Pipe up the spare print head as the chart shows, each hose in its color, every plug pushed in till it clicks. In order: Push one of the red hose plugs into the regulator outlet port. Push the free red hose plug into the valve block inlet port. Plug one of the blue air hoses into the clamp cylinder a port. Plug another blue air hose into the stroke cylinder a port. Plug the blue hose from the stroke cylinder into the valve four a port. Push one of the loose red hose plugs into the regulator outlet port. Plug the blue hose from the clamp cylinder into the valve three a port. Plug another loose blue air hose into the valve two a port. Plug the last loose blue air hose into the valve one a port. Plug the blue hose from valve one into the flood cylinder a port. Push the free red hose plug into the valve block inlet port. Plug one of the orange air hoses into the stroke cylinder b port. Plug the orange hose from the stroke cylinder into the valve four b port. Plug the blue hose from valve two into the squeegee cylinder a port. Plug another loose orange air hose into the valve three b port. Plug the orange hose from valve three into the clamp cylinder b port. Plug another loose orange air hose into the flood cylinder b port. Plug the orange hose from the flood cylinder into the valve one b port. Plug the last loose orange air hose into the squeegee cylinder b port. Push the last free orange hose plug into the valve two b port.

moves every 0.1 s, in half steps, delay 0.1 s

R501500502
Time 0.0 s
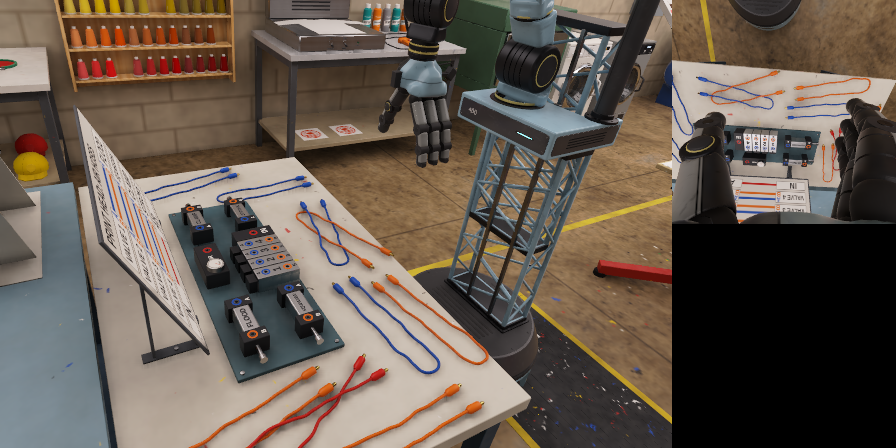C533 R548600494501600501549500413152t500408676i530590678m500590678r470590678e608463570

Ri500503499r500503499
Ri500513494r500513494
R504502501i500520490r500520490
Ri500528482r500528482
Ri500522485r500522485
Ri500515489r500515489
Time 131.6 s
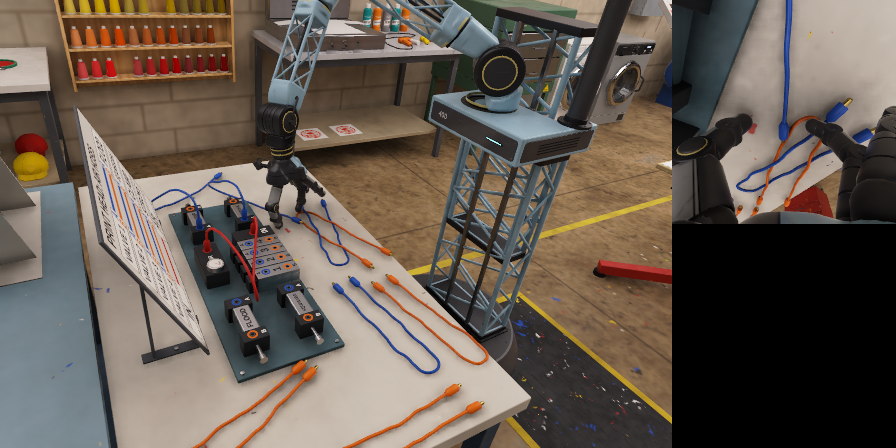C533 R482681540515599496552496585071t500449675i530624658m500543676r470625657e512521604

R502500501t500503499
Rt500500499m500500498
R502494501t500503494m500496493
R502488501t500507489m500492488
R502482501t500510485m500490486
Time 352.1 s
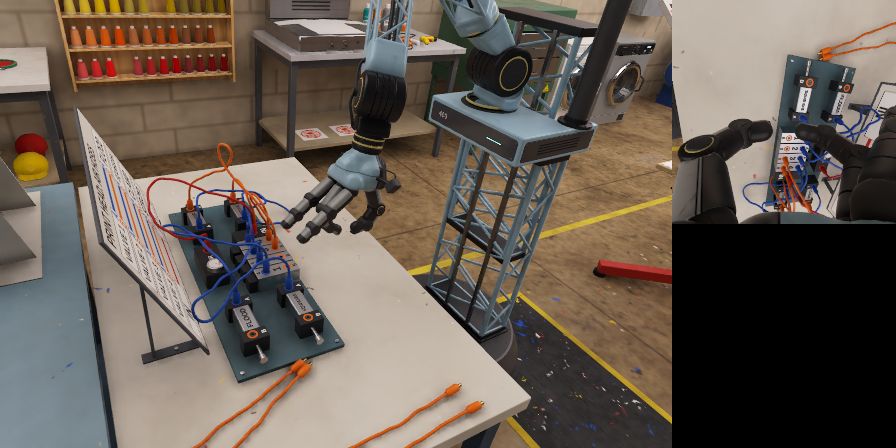C533 R516636444488598485421482442026t500474658i530625656m500524660r470625657e540493544

R494514369512476495500e450616403
R477520378512480495500e458622404
R459524389509482497500e466626406
R441528405507486498500e472626414
R428530420504488499500
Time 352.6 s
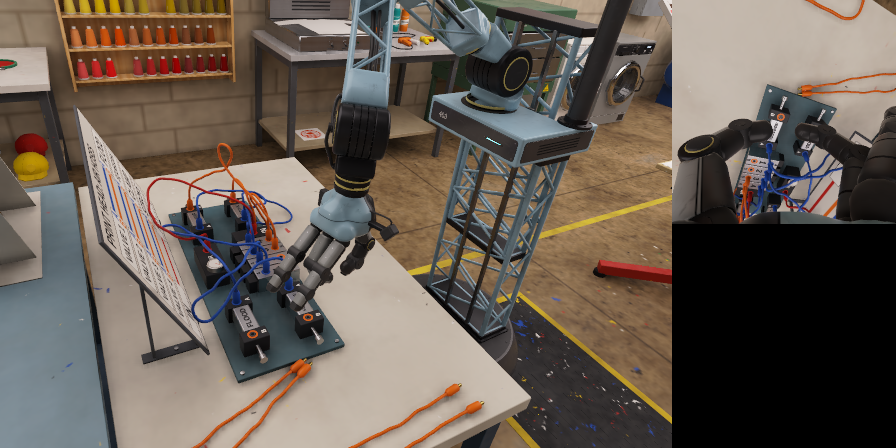C533 R508641414496600494432493427026t500474658i530625656m500524660r470625657e531520522

R426530434502490499500
R439526448502494501500
R457518464
R480508483
R494500498497500503500
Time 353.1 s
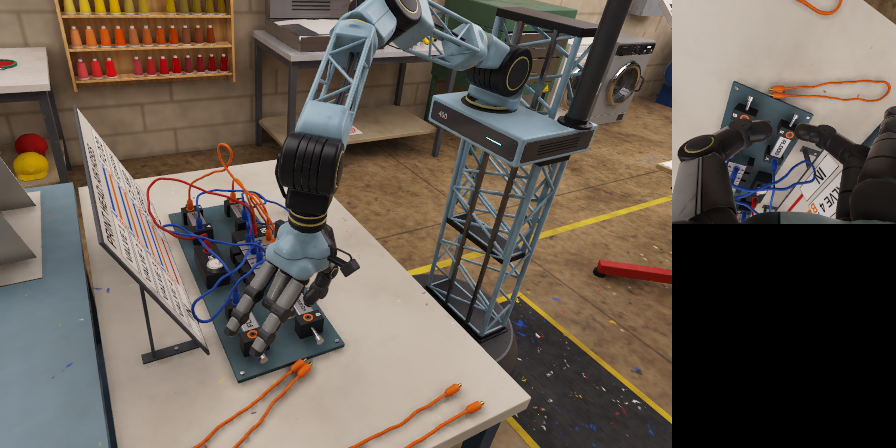C533 R494647402498600497435496424026t500474658i530625656m500524660r470625657e530538510

hold
hold
hold
B507500500
B521500500
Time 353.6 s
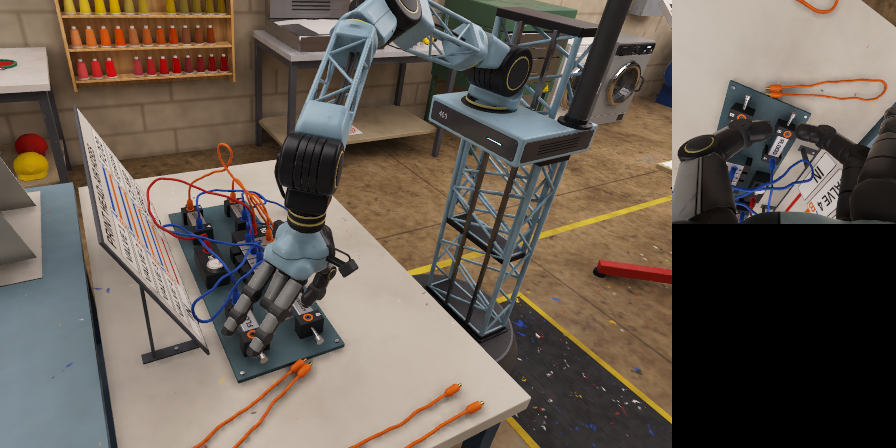C533 R494646402497600496435495424026t500474658i530625656m500524660r470625657e530537511

B533500500
B534500500
B522500500
hold
R507496504
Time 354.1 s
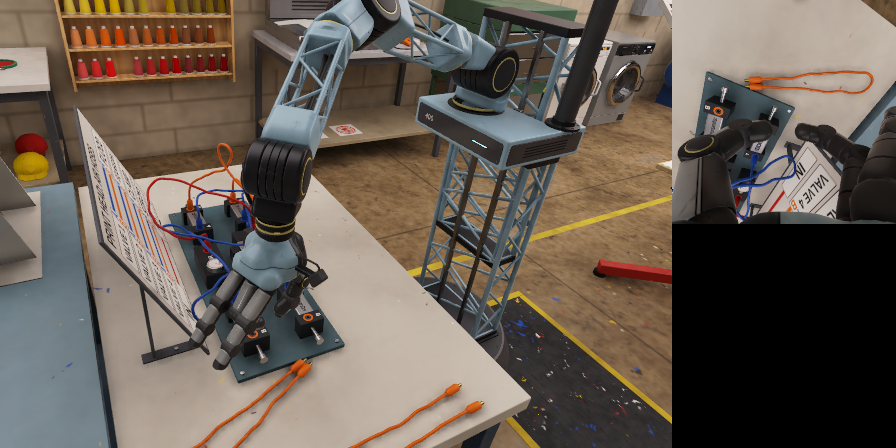C533 R483646396497600496435495424026t500474658i530625656m500524660r470625657e519537505

hold
hold
hold
hold
R501530502
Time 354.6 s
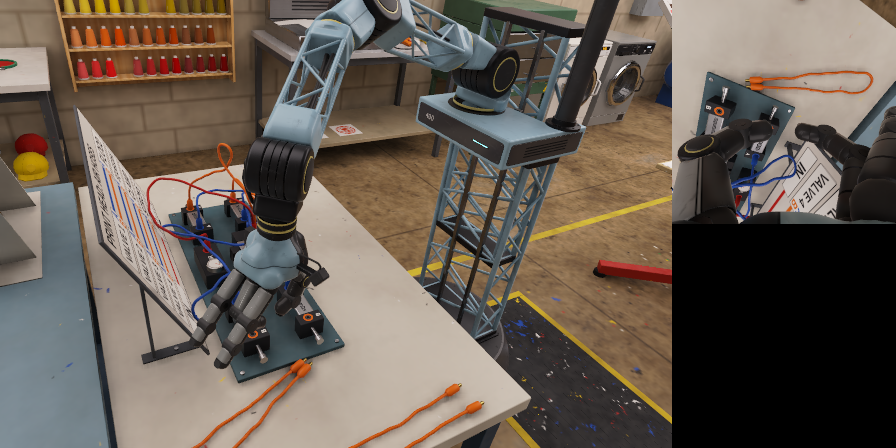C533 R483646396497600496435495424026t500474658i530625656m500524660r470625657e519537505

R499566504
R501604504
R499612502
R501604502e493588475
R502580501e496574480
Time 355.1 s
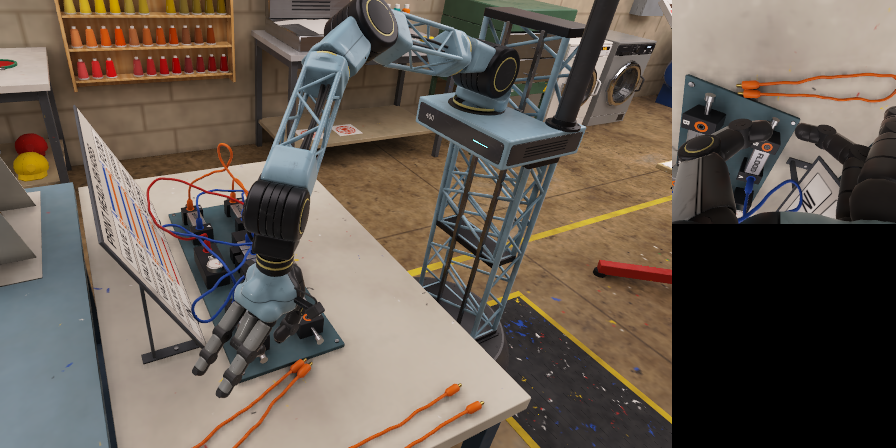C533 R483669396497600496435495424026t500474658i530625656m500524660r470625657e518550501

R503544503e496554486
hold
R501500502
hold
hold
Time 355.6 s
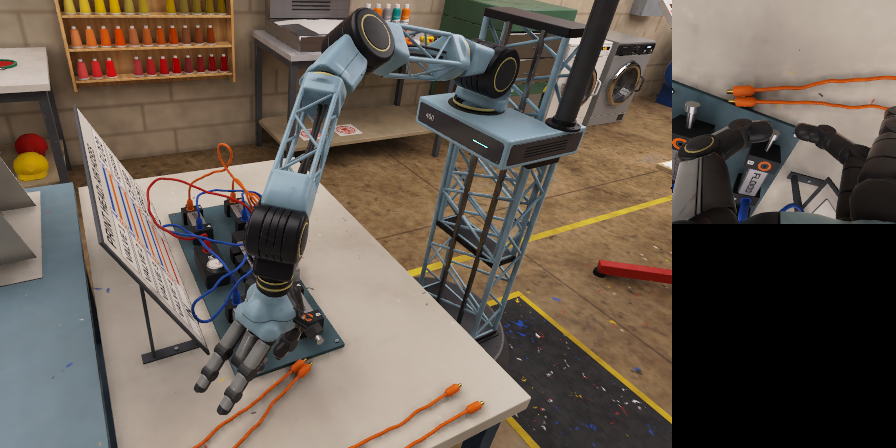C533 R483674396497600496435495424026t500474658i530625656m500524660r470625657e517554500

R502524501t500504500m500497500
R502544499t500505500m500495500
R504554499t500500499m500499500
R502542499t500505497i500497503m500492496r500496503
R503534503499500502500t500500499i500499500m500499500r500499500
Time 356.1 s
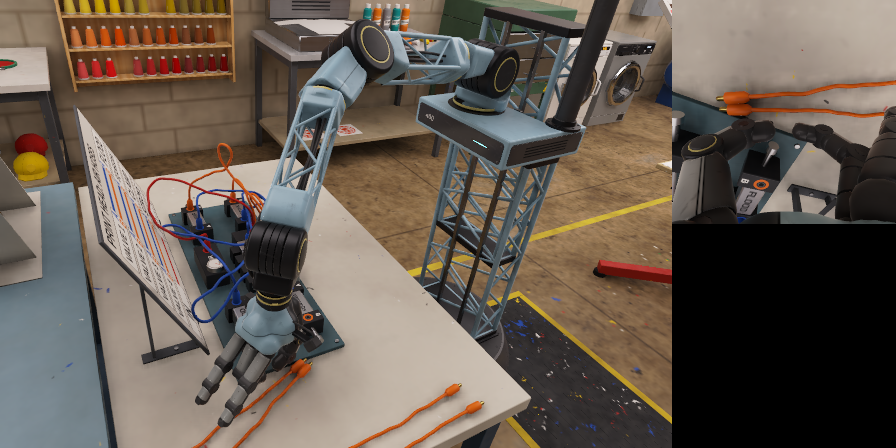C533 R483683396497600496435495424020t500477657i530625657m500520659r470624657e518560498

R504528499m500498500
R518518489t500505498i500498502m500491497r500497502
R532510476t500510496i500496503m500483491r500496504
R543506467t500510496i500494505m500484492r500494505
R542498465t500498503i500505496m500508504r500503498
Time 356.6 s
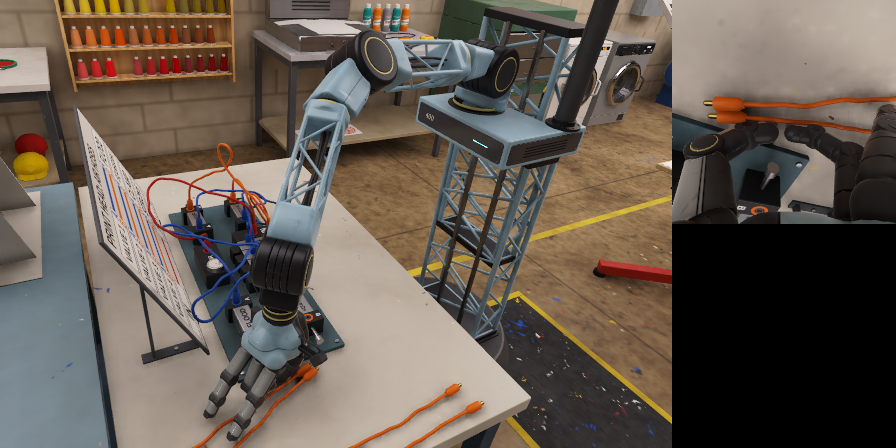C533 R488687392497600496435495424000t500485654i530618663m500505653r470620661e521563494

R542496465t500494504i500507494r500505496e524540468
R542500465e526540470
R544502465
R543498467m500504502
R535488473
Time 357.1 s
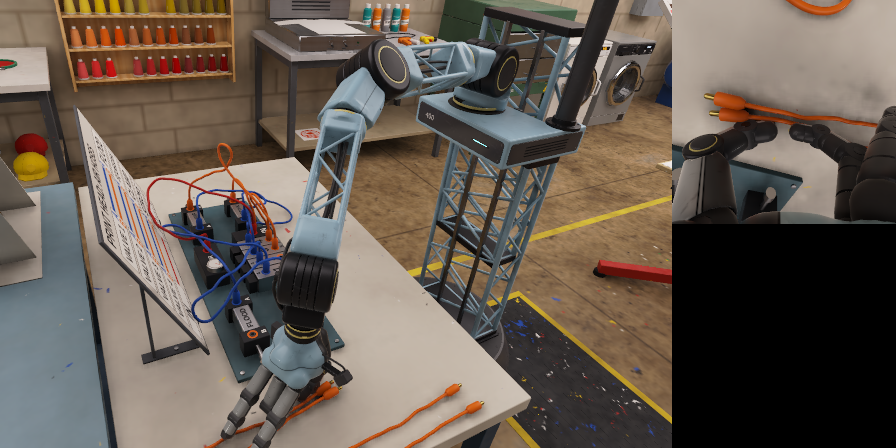C533 R497687383497600496435495424014t500479658i530625657m500517659r470624657e527566487

R527474481m500503502
R511458493
R504450499m500500501
R499448504m500499500
R501452504
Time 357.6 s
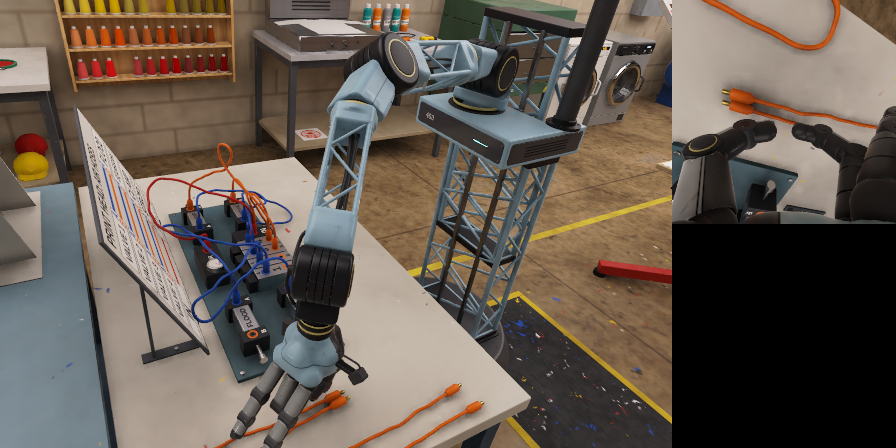C533 R500677380496600496435494424017t500479658i530625657m500519661r470624657e529559487

R503470505m500499499
hold
R501500502
hold
hold
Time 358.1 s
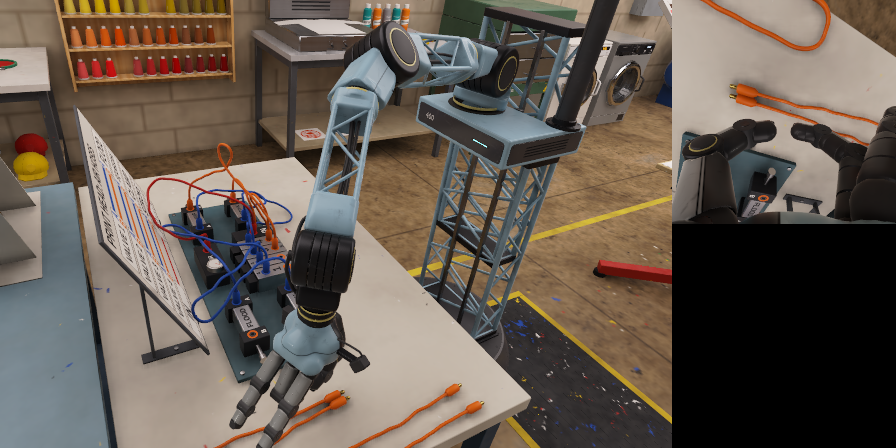C533 R500673380496600496435495424016t500479658i530625657m500519660r470624657e529557487

hold
R505494504501518498500t500499500m500502500
R506486506501540496500t500495500m500505500
R508480507504560493500e510524488
R510482507504570493500
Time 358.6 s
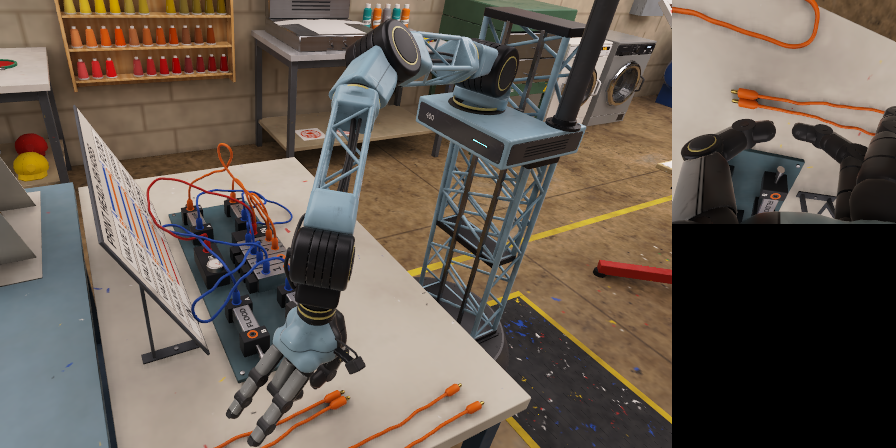C533 R501671381498600498419497441023t500476658i530625657m500522660r470624657e530555487

R508484507506576494500
R510484507506576494500
R508484507506576494500
R508488507508576494500
R510488507508578494500
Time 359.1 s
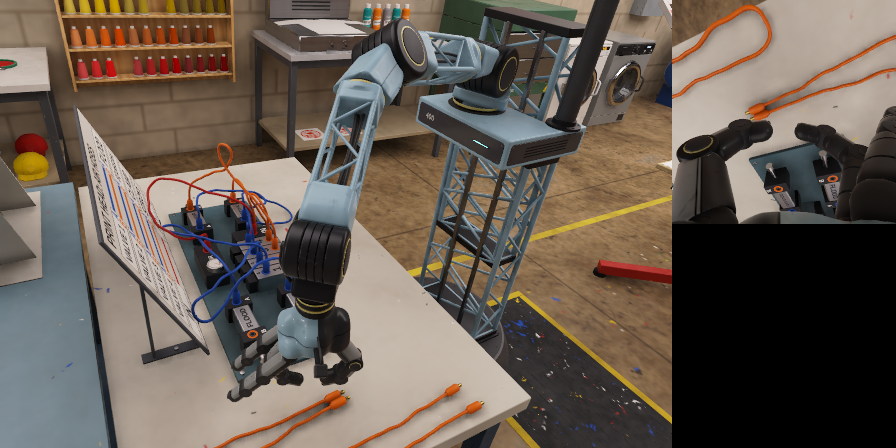C533 R502667382504600503400504505026t500474658i530625657m500523660r470624657e533555484

R512490508510576495500e511536485
R510496509509576497500e507538485
R510506509511576497500
R508510507511576497500
R508512507513576498500
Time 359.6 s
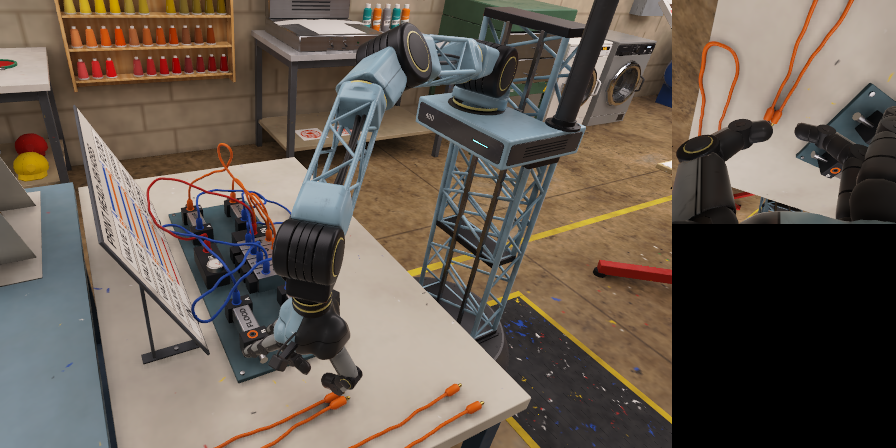C533 R505667384511599507426504567026t500474658i530625657m500523660r470624657e535557482

R506514506513576498500
R507518504515576498500
R506520506515576498500
R507522504515570498500
R506532506513552500500
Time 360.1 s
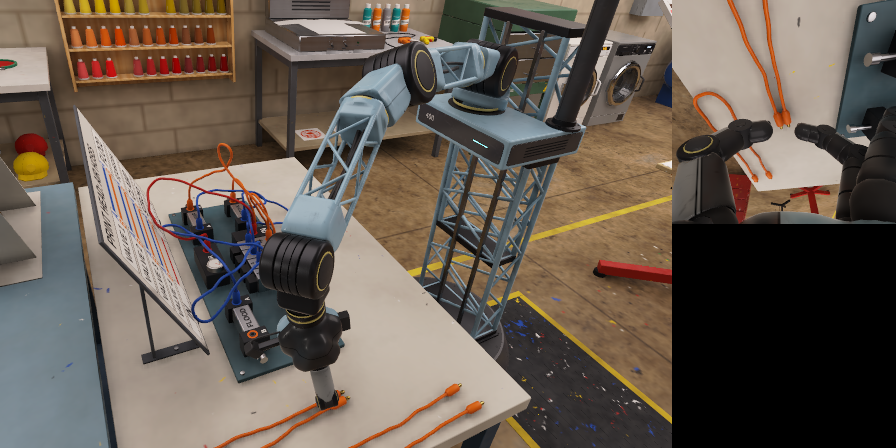C533 R506671384519598510483493598026t500474658i530625657m500523660r470624657e538564479

R508540507508530500500
R506530506502512499500
R505510506500504500500
hold
hold
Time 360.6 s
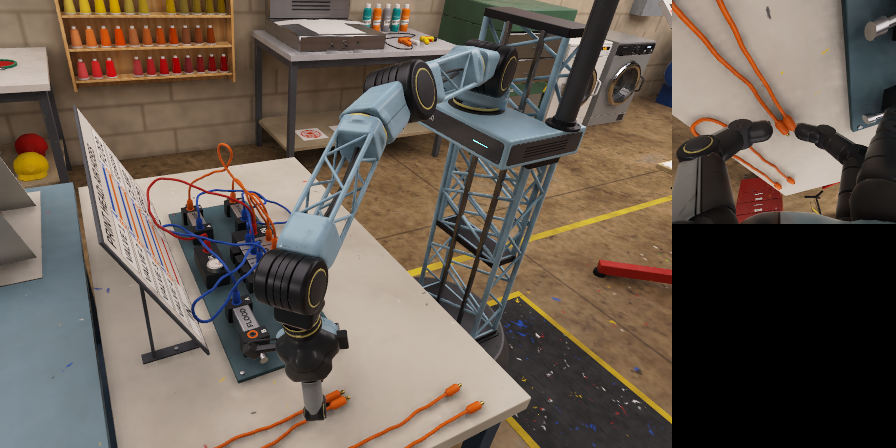C533 R506677385521597511497489599026t500474658i530625657m500523660r470624657e539569477

hold
R506500502496482499500
R511500499494462498500
R514500496492444498500e512546489
R514500494492434500500e514548490
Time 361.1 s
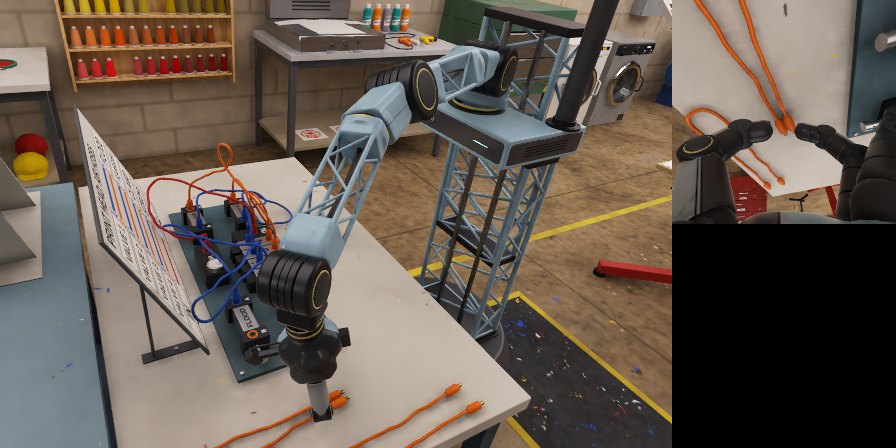C533 R508677384519597512475493596026t500474658i530625657m500523660r470624657e540570477

R511500497490430497500e516546488
R515502498492430498500
R514494496492440498500
R513496498496456499500
R506500500498476499500
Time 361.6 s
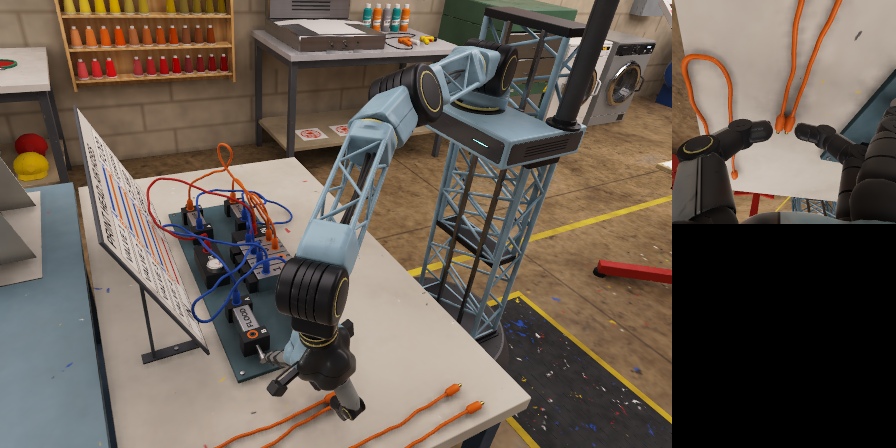C533 R510677382514598515428500570026t500474658i530625657m500523660r470624657e542571475

hold
hold
hold
hold
hold
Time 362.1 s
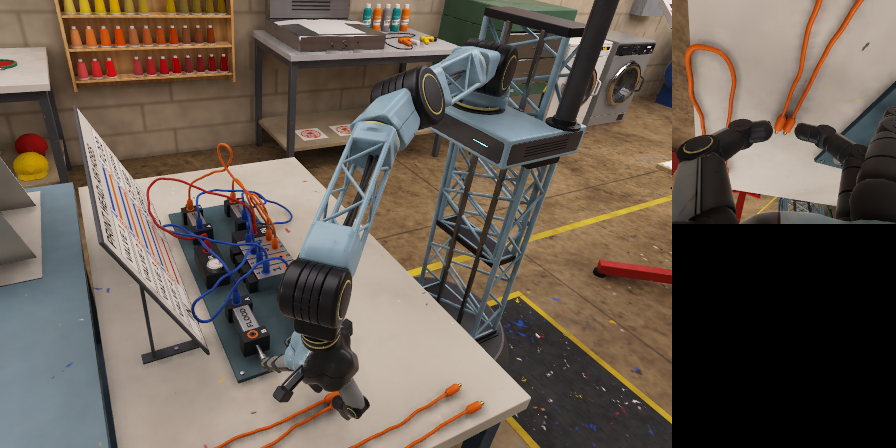C533 R510677381514598515426500567026t500474658i530625657m500523660r470624657e543572475

Re508538494
Re506540495
R503498505e506540495
Re506540495
Re506542495
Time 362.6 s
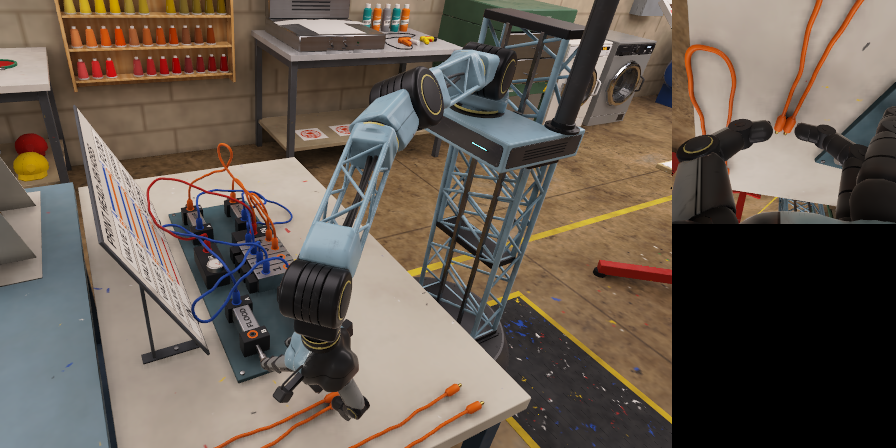C533 R510677381513598515426500567026t500474658i530625657m500523660r470624657e542573475

Re506546495
Re506546495
Re507548496
Re506550495
R503500503e506552495
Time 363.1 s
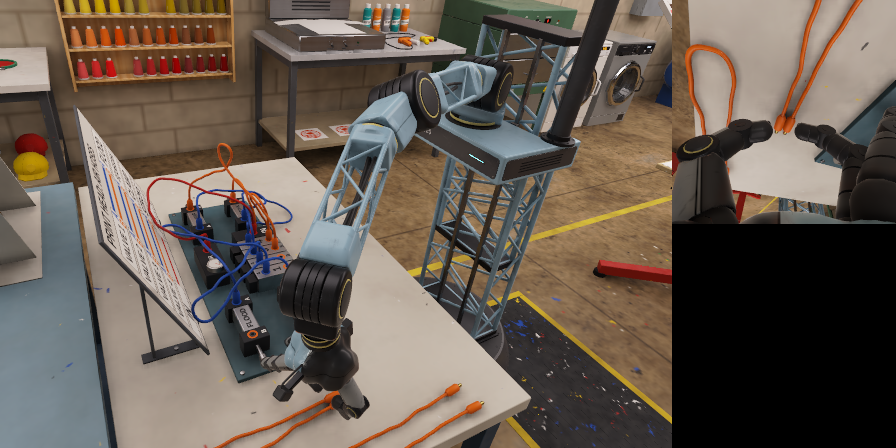C533 R510677382513598515426500567026t500474658i530625657m500523660r470624657e542575476

Re508550494
R503502503e508550494
Re507548492
hold
R503500505
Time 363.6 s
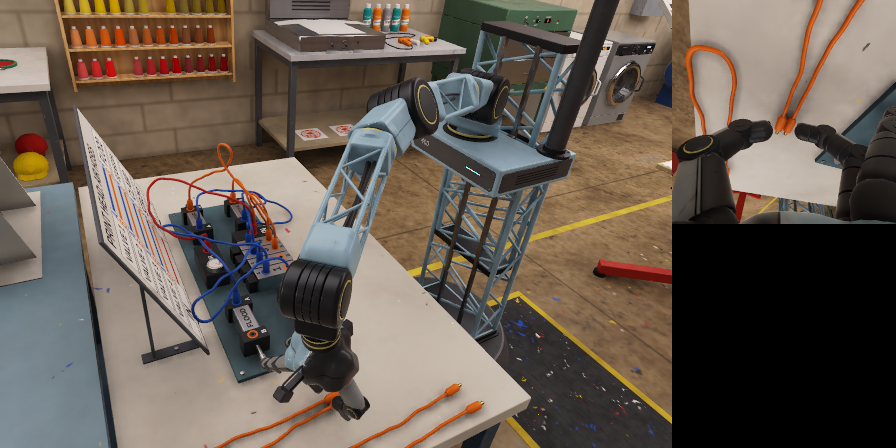C533 R510677381513598515426500567026t500474658i530625657m500523660r470624657e542579477

hold
hold
R503502503503516503500
R503500503508530507500
R505500504512538508500
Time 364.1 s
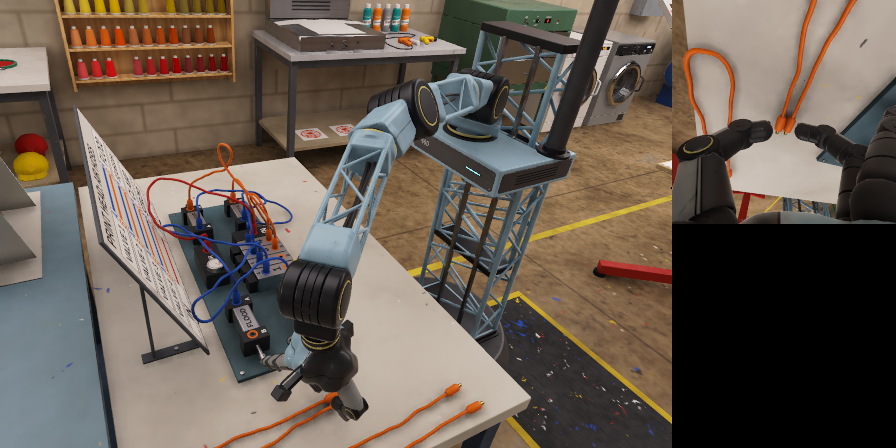C533 R510677381513598516433497574026t500474658i530625657m500523660r470624657e543580476

R505500504512534508500
R505502506506522506500
hold
hold
hold
